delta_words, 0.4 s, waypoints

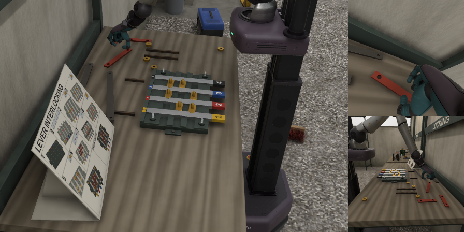R -201 891 1679, 0 100 -1, -89 1 46, 20, tips 17 23 107, 17 71 108, 6 44 74, -10 40 66, -22 39 60. Base. Camera 951, 3 60 80, 100 -5 0

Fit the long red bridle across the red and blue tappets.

R left 9 down 19 away 12 cw 1 open 1t500500499i500500500m500500500r500500500l500500500 B500500500
